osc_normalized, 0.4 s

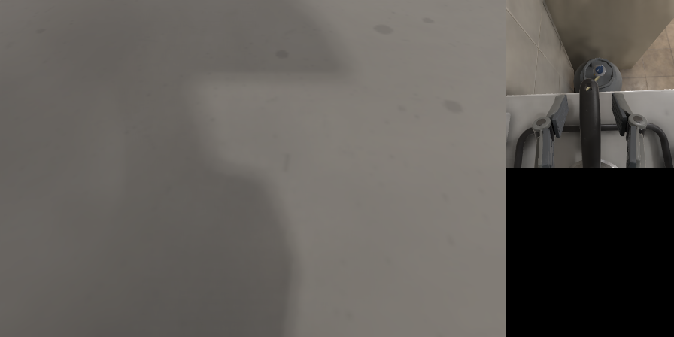R 421 -208 55, 0 -65 -76, -100 0 0, 55. Base. Camera 265 15 945, 49 11 -86, 22 -98 0

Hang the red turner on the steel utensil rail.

[0.000, 0.000, -0.030, 0.004, 0.002, 0.006, -0.15, 0.000, 0.000, 0.000]
